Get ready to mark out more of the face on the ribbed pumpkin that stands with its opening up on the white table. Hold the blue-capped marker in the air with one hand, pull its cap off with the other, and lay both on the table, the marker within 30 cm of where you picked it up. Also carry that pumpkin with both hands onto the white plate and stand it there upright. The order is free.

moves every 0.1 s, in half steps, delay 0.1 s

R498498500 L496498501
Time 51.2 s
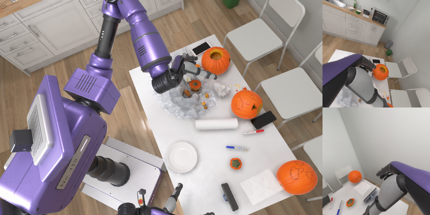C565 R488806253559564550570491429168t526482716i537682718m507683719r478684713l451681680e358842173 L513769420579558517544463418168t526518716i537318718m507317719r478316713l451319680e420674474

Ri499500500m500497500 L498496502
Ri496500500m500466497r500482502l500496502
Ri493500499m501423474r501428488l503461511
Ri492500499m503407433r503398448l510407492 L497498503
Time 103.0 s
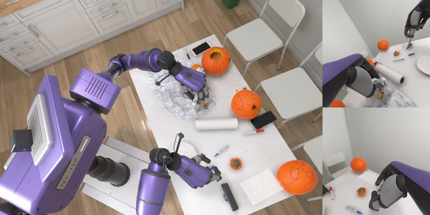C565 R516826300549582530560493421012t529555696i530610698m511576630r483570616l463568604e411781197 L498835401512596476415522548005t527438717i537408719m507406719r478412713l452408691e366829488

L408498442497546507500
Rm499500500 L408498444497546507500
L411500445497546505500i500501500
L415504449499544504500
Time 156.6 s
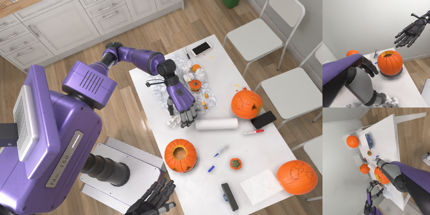C565 R441801271538458582551584520027t597682630i542723697m507748699r474724696l432710655e302806127 L469839377487595471441516579089t526477718i536362720m507361719r478360713l452356691e362806494

L462524524502522489500t500499500i500499500
L470520521502518491500
L479514515503512495500
L486506509502508500500
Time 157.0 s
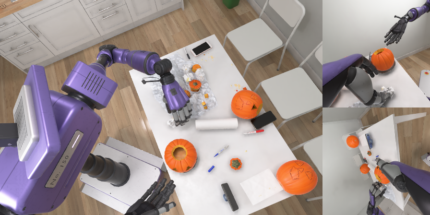C565 R441801271538458582551584520027t597682630i542723697m507748699r474724696l432710655e302806127 L462844382493596473455521587087t526475718i536362720m507361719r478360713l452356691e353807492

L493502504502504502500
hold
hold
hold
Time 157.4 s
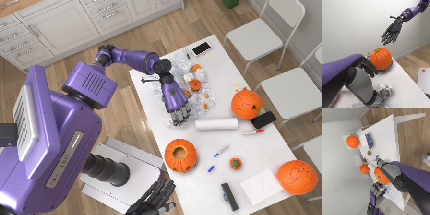C565 R441801271539458582550584520027t597682630i542723697m507748699r474724696l432710655e302806127 L461845383493596474457520588087t526475718i536362720m507361719r478360713l452356691e354806493

L496508501
L496518501
L496536501
L496548501
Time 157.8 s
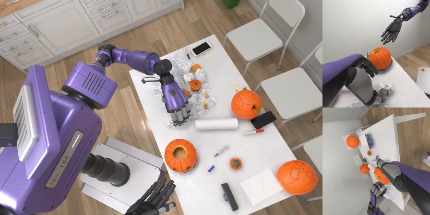C565 R441801271539458582550584520027t597682630i542723697m507748699r474724696l432710655e302806127 L461848383492596475457520588087t526475718i536362720m507361719r478360713l452356691e353807492

L498552502
L498550502
L498542502500500498500
L496532501
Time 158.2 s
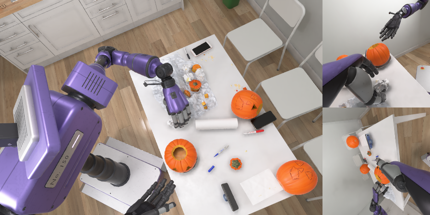C565 R441801271539458582550584520027t597682630i542723697m507748699r474724696l432710655e302806127 L461859383492596475458520588087t526475718i536362720m507361719r478360713l452356691e351809490

L496520501
L496512501
hold
hold
